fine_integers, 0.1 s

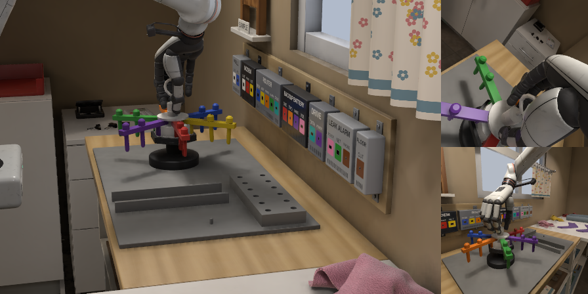R 564 31 169, -1 0 -100, -18 98 0, 40, tips 21 36 177, 30 97 178, 6 97 178, -18 98 172, -39 101 155. Base. Camera 243 -1760 583, 23 93 -28, 97 -24 0
56356,3055,16870,2865,-31222,1,4025,2115,3567,17670,2998,9695,17817,583,9748,17775,-1758,9768,17223,-3950,10091,15521,0,0,0

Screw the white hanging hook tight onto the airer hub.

56346,3027,16847,2818,-31186,30,3414,2115,4067,17670,2998,9195,17817,583,9248,17775,-1758,9367,17223,-3950,9591,15521,1,0,1
